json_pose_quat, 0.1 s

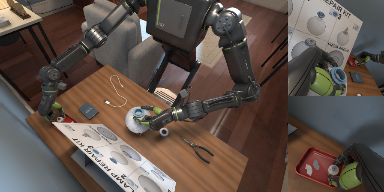R 689 -216 25, -4 31 -95, 100 8 -1, 11, tips 15 28 124, 16 64 125, 6 43 65, -10 41 57, -21 40 52. L 479 114 146, 9 -93 -34, -99 -10 2, 28, tips 15 -15 124, 15 -73 125, 6 -44 69, -10 -40 62, -21 -40 56. Base. Camera 737 298 699, -50 -33 -80, -60 80 5
{"right": {"position": [0.689, -0.216, 0.025], "rotation": [0.119, -0.672, -0.724, -0.101], "gripper": 0.011, "thumb": [0.015, 0.028, 0.124], "index": [0.016, 0.064, 0.125], "middle": [0.006, 0.043, 0.065], "ring": [-0.010, 0.041, 0.057], "little": [-0.021, 0.040, 0.052]}, "left": {"position": [0.479, 0.114, 0.146], "rotation": [0.390, 0.611, -0.547, 0.420], "gripper": 0.028, "thumb": [0.015, -0.015, 0.124], "index": [0.015, -0.073, 0.125], "middle": [0.006, -0.044, 0.069], "ring": [-0.010, -0.040, 0.062], "little": [-0.021, -0.040, 0.056]}, "base": [0.000, 0.000, 0.000]}

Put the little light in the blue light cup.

{"right": {"gripper": 0.000, "thumb": [0.016, 0.046, 0.119], "index": [0.018, 0.048, 0.119], "middle": [0.006, 0.044, 0.063], "little": [-0.021, 0.041, 0.051]}, "left": {"position": [0.478, 0.114, 0.147], "gripper": 0.013, "thumb": [0.016, -0.034, 0.121], "index": [0.017, -0.055, 0.121], "middle": [0.006, -0.044, 0.066], "ring": [-0.010, -0.040, 0.059], "little": [-0.021, -0.039, 0.054]}}
